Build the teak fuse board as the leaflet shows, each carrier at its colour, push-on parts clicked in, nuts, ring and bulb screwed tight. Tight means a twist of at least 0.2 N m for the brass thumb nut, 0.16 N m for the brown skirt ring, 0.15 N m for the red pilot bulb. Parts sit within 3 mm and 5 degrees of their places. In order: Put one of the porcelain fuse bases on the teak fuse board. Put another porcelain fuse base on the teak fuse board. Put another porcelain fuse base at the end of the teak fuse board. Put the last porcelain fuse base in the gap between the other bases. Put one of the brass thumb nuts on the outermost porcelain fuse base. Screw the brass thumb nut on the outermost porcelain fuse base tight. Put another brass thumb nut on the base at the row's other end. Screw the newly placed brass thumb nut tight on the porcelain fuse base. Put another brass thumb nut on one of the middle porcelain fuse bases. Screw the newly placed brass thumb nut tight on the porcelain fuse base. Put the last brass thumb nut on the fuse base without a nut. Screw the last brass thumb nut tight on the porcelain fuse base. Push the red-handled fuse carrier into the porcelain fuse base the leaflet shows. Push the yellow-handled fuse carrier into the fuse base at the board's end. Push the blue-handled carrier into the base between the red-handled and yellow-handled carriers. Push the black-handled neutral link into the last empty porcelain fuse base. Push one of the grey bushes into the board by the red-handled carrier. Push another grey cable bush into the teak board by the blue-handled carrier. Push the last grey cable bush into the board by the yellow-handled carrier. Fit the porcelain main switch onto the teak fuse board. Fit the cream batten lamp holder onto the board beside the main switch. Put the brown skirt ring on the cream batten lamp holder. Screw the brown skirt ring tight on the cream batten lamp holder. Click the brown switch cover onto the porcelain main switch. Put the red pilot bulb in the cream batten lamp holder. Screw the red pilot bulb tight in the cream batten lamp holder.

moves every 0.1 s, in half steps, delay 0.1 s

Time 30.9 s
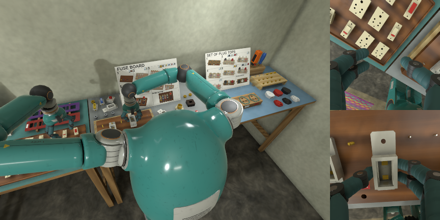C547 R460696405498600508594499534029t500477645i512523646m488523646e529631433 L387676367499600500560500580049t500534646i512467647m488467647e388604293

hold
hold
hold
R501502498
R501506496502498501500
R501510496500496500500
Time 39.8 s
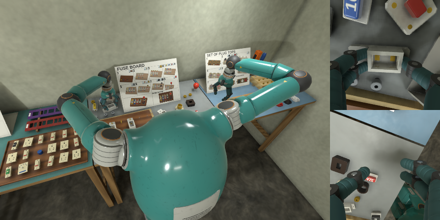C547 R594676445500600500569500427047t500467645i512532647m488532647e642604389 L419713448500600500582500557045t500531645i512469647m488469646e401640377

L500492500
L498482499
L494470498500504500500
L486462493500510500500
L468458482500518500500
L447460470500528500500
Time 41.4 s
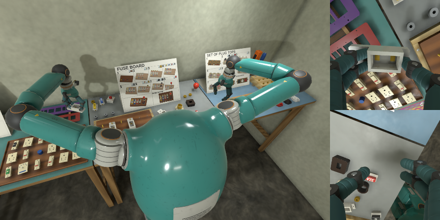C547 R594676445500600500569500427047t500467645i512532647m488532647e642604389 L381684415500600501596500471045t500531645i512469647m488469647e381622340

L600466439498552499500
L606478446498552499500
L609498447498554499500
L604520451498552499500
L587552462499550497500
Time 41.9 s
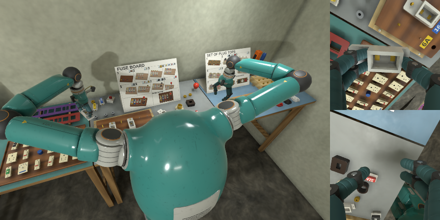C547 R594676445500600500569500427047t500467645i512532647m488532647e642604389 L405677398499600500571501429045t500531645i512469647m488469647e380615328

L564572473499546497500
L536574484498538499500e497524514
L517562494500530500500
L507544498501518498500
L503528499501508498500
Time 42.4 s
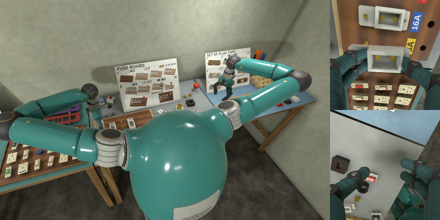C547 R594676445500600501569500427047t500467645i512532647m488532647e642604389 L420693391499600500538500408045t500531645i512469647m488469647e379621331

L500512500
hold
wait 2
L500502500
L502506501
L504510501
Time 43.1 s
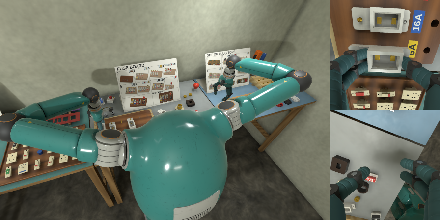C547 R594676445500600500569500427047t500467645i512532647m488532647e642604389 L420697391500600500535500406045t500531645i512469647m488469647e379623331

L501510503
L500510500
L500510500
L500510500
L500510500
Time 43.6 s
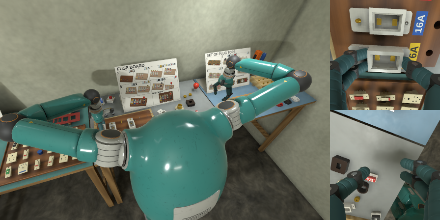C547 R594676445500600500569500427047t500467645i512532647m488532647e642604389 L421700391500600500535500406045t500531645i512469647m488469647e379624332

L500510500
L500510500
L500510500
L500510500
L500510500
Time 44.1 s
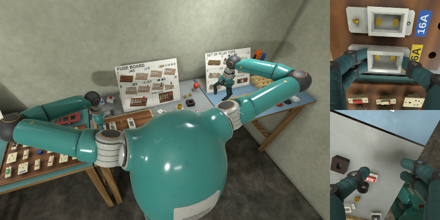C547 R594676445500600500569500427047t500467645i512532647m488532647e642604389 L421703391500600500535500406045t500531645i512469647m488469647e379626332

L500510500
L500510500
L500510500
L500508500t500465486
hold
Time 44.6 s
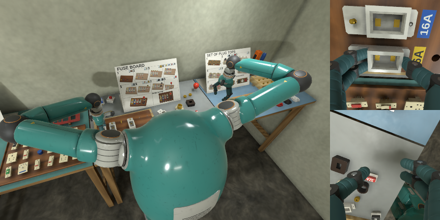C547 R594676445500600501569500427047t500467645i512532647m488532647e642604389 L421706391500600500535500406045t500532645i512469646m488469646e379627333

L500500500
hold
hold
hold
hold
hold
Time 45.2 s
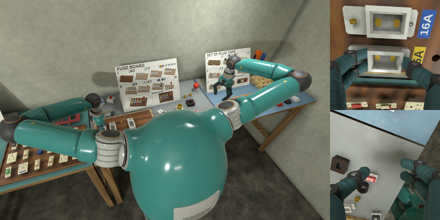C547 R594676445500600500569500427047t500467645i512532647m488532647e642604389 L421706391500600500535500406046t500532645i512469646m488469646e379627333

Lt500481495i500515496m500515496
L500498500t500499500i500501500m500501500
Lt500501500i500499500m500499500
L500496500t500503500i500498500m500498500
L500480500t500503500i500497500m500497500
L506464502t500500499i500499500m500499500
L531458514500496500500t500508500i500492500m500492500
L560460529500492500500t500508500i500491500m500491500
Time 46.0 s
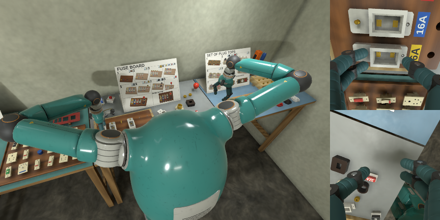C547 R594676445500600501569500427047t500467645i512532647m488532647e642604389 L423699392500600500536500407054t500536645i512465647m488465647e379625334

L588472546500490500500
L608488555500488500500
L617500559500486500500e552526628
L619504559500486500500t500501500e565522624
L618504557500486500500e574520615
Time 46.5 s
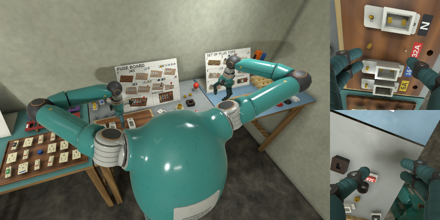C547 R594676445500600500569500427047t500467645i512532647m488532647e642604389 L448696405499600500545500411069t500543645i512457647m488457647e387630357

L618506557500486500500
L616508556501486498500
L617506559501486498500
L617506559502486501500
L616508556502486501500
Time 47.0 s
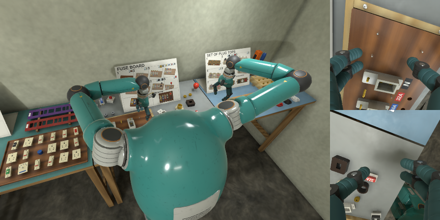C547 R594676445500600500569500427047t500467645i512532647m488532647e642604389 L483698422499600499558500418069t500544645i512457646m488457647e416635390

L610510554501488498500
L601512550501488498500
L583514542503490499500
L563514532503492499500
L538514518
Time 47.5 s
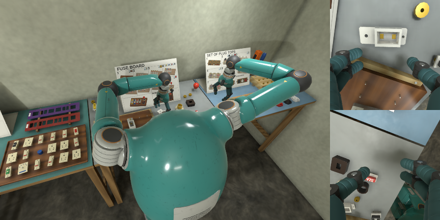C547 R594676445500600500569500427047t500467645i512532647m488532647e642604389 L507701434499600499566500425069t500544645i512457646m488457647e442638400

L520514510
L507508505
hold
hold
hold
L499514502
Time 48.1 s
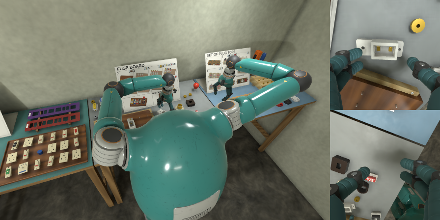C547 R594676445500600500569500427047t500467645i512532647m488532647e642604389 L510703435500600500566500425069t500544645i512457646m488457647e445639400

L499528502
L499538502503498499500
L501540503
L502532501500500500500
L500520500
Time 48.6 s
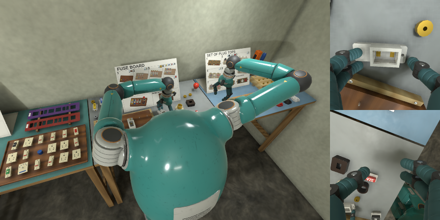C547 R594676445500600500569500427047t500467645i512532647m488532647e642604389 L510710436500600501567500426069t500544645i512457646m488457647e445643400

L500508500
hold
L500500500
hold
Lt500495500i500504500m500504500
Li500505500m500505500
L500502500t500495500i500505500m500505500
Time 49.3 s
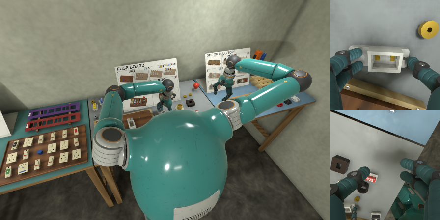C547 R594676445500600500569500427047t500467645i512532647m488532647e642604389 L510713436500600500567500425068t500543645i512458647m488458647e445644400

Lt500495500i500505500m500505500
Lt500495500i500505500m500505500
Lt500495500i500505500m500505500
Lt500495500i500505500m500505500
Lt500495500i500505500m500505500
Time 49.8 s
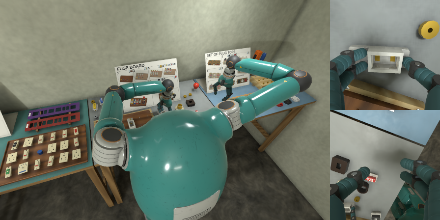C547 R594676445500600500569500427047t500467645i512532647m488532647e642604389 L510713436500600500567500425053t500535645i512465647m488465647e445644400

Lt500501500i500505500m500505500
Lt500493499i500506499m500506499
Lt500479494i500515496m500515496
Lt500465487i500524493m500524493
Lt500464485i500526492m500526492
Lt500464485i500527491m500528491
Li500528491
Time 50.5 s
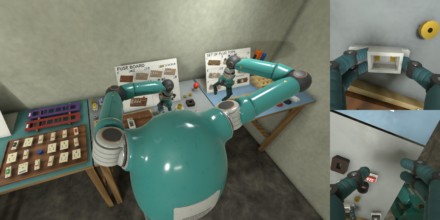C547 R594676445500600500569500427047t500467645i512532647m488532647e642604389 L510713436500600500567500425045t500531645i512469646m488469646e445644400

Lt500465486
L500496500
L498482499
L493462497
L473446486500506500500
L449438470500512500500
L421446455500516500500
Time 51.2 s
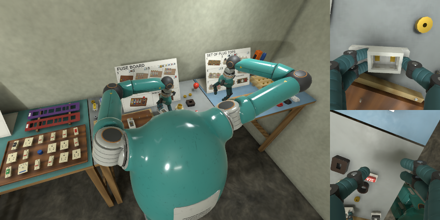C547 R594676445500600500569500427047t500467645i512532647m488532647e642604389 L506704434500600501564500424045t500531645i512469646m488469646e438638399

L395458444500518500500
L384476438498518499500
L383484435497520501500
L382490433497520501500
L383492435497518501500
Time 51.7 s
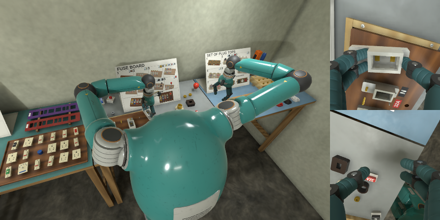C547 R594676445500600500569500427047t500467645i512532647m488532647e642604389 L481696420500600501552501415045t500531645i512469646m488469646e413634388

L387496437497518501500
L396498442500518500500
L415502453500514500500
L434506465497510501500
L460510476497506501500
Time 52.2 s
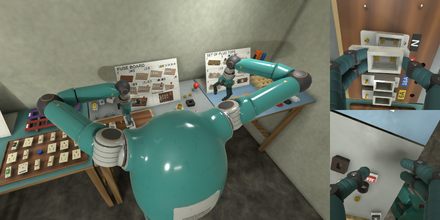C547 R594676445500600501569500427047t500467645i512532647m488532647e642604389 L453695404501600501538501407045t500531645i512469646m488469646e390631363

L479510488
L491506497499502502500
L496502499
hold
hold
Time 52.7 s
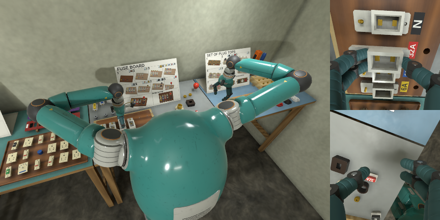C547 R594676445500600500569500427047t500467645i512532647m488532647e642604389 L447697401500600500535500406045t500531645i512469646m488469646e387630357

L501502498
L499506497
L499510497
L500510500
L500510500
L500510500
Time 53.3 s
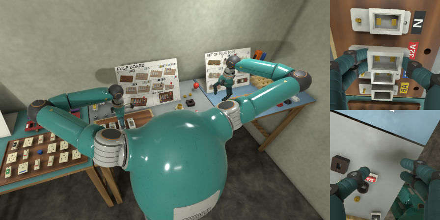C547 R594676445500600500569500427047t500467645i512532647m488532647e642604389 L447699400500600500535500406045t500531645i512469646m488469646e387631357

L500510500
L500508500
L500510500
L500510500
L500510500
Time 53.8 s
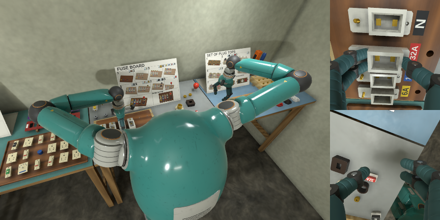C547 R594676445500600500569500427047t500467645i512532647m488532647e642604389 L447701401500600500535500406045t500531645i512469646m488469646e387633357

L500508500
L500510500
L500510500
L500510500
L500510500
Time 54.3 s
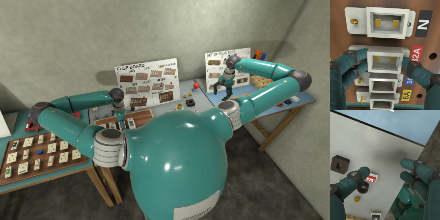C547 R594676445500600500569500427047t500467645i512532647m488532647e642604389 L447704401500600500535500406045t500531645i512469646m488469646e387635357

L500510500
L500510500
hold
L500500500
hold
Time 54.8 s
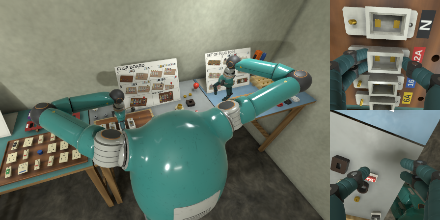C547 R594676445500600500569500427047t500467645i512532647m488532647e642604389 L447706401500600501535501406045t500531645i512469646m488469646e387635357

L500500500
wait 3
Lt500478494i500517496m500517496
L500498500t500496500i500503500m500503500
Lt500501500i500499500m500499500
L500496500t500502500i500498500m500498500
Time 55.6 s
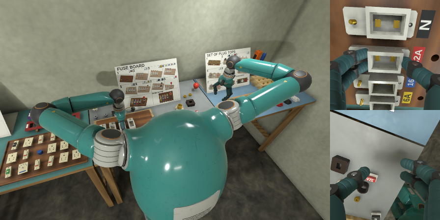C547 R594676445500600500569500427047t500467645i512532647m488532647e642604389 L447705401500600500535500406048t500533645i512468647m488468647e387635358

L498482499t500503500i500497500m500497500
L498466499501496498500t500505500i500494500m500494500
L495460507501472498500t500506500i500494500m500494500
L489464513500446500500
L482474521500422500500i500498500m500498500
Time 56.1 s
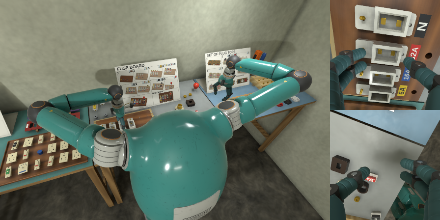C547 R594676445500600501569500427047t500467645i512532647m488532647e642604389 L446698402500600500553500415061t500540645i512461647m488461647e386632357

L478482526500406500500
L477488528500398500500
L474492531500396500500e501492503
L474496531500396500500
L474496529500398500500
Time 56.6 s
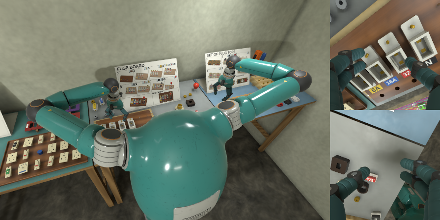C547 R594676445500600500569500427047t500467645i512532647m488532647e642604389 L439695409500600500598500481062t500540645i512461647m488461647e386630357

L474498529500398500500
L472500530502398501500
L474502531502396501500
L474502531500398500500
L474502529500398500500
